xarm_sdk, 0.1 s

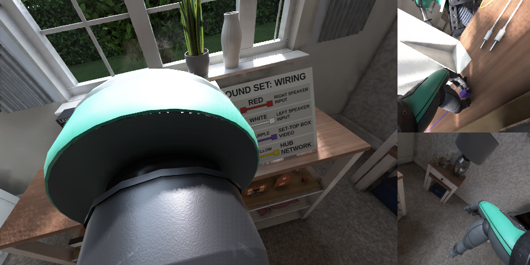R 534 -40 258, 0 0 -100, 100 0 0, 96, tips 15 -12 123, 21 106 124, 4 106 125, -13 107 122, -28 104 102. L 201 670 16, 27 -6 -96, 4 100 -5, 22, tips 15 -28 124, 24 -65 125, 6 -65 125, -10 -40 67, -21 -39 60. Base. Head 77 41. Camera 83 81 520, 8 73 -67, 96 -23 -14
right.set_servo_cartesian([534.1, -40.4, 257.5, -179.9, -0.1, 89.9])
right.set_gripper_position(850)
right.move_thumb(15.0, -11.9, 123.1)
right.move_index(21.1, 105.6, 124.2)
right.move_middle(4.0, 106.2, 125.3)
right.move_ring(-12.5, 106.7, 121.6)
right.move_little(-28.2, 104.4, 102.2)
left.set_servo_cartesian([201.4, 669.5, 16.3, -176.8, 15.8, 178.9])
left.set_gripper_position(193)
left.move_thumb(14.5, -28.3, 124.5)
left.move_index(23.6, -64.9, 125.3)
left.move_middle(6.1, -65.4, 125.5)
left.move_ring(-9.8, -40.1, 66.6)
left.move_little(-21.4, -38.8, 59.8)
base.move(0.0, 0.0, 0.0)
head.move(76.7, 41.0)

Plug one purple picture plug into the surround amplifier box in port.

right.set_servo_cartesian([534.6, -39.5, 257.4, -179.9, -0.1, 89.9])
left.set_servo_cartesian([201.9, 666.9, 13.5, -176.6, 15.7, 179.0])
left.set_gripper_position(123)
left.move_thumb(15.5, -36.0, 122.5)
left.move_index(23.6, -63.0, 125.2)
left.move_middle(6.1, -61.7, 124.0)
left.move_ring(-9.8, -40.1, 64.6)
left.move_little(-21.3, -39.3, 58.9)
